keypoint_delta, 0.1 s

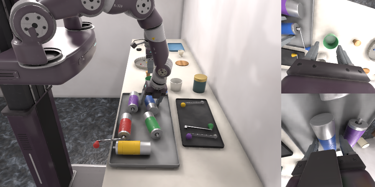R 40 547 833, -23 93 28, -97 -19 -18, 70. L 47 453 1019, -1 100 0, -1 0 100, 58. Base. Camera 576, 0 51 86, 100 1 0

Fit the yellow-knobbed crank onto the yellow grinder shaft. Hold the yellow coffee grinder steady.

R500490500 L509502503500501498500499498 B500500500
